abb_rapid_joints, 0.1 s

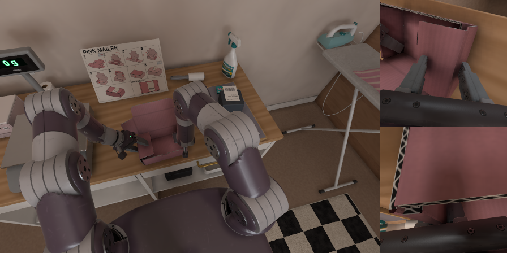R joints -15 51 39 88 18 -36 -6, 528 -110 848, 60 -2 -80, -3 100 -5, 15. L joints 4 58 11 97 70 37 -68, 481 94 897, 2 -56 -83, -3 83 -56, 54. Torso joints 812. Base. Camera 41 -19 1678, 52 -15 -84, -27 -96 1
T_ROB_R: MoveAbsJ [-15.0,51.1,38.8,88.2,17.9,-36.1,-5.9], vmax, fine, tool0;
T_ROB_R: g_MoveTo 14.9;
T_ROB_L: MoveAbsJ [4.3,58.2,10.9,96.5,69.6,36.7,-68.0], vmax, fine, tool0;
T_ROB_L: g_MoveTo 54.0;
Set_torso [811.8];
Set_base [0.0,0.0,0.0];

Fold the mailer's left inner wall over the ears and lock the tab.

T_ROB_R: MoveAbsJ [-15.5,51.8,38.9,87.8,19.4,-37.3,-6.9], vmax, fine, tool0;
T_ROB_R: g_MoveTo 11.9;
T_ROB_L: MoveAbsJ [-0.7,57.4,10.2,97.5,65.6,28.0,-59.9], vmax, fine, tool0;
T_ROB_L: g_MoveTo 53.8;
Set_base [0.1,0.0,0.0];
